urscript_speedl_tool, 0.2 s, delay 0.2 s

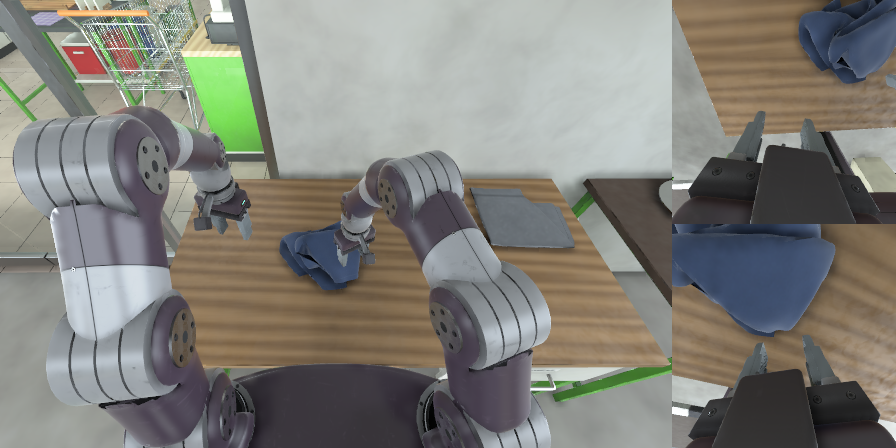R 45 714 450, -1 100 4, 87 -1 49, 52. L -236 562 426, -1 100 0, 96 1 -26, 52. Base. Head 0 52. Camera 1039, 0 79 62, 100 0 0

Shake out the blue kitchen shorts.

speedl(in_tool([0.003, 0.026, 0.020, 0.04, -0.09, -0.61]), a=5) # right
rq_move(114) # right
speedl(in_tool([0.082, 0.084, 0.086, 0.03, -0.01, 0.33]), a=5) # left
rq_move(113) # left
set_base([0.000, 0.000, 0.00])
set_head([0.00, 0.00])
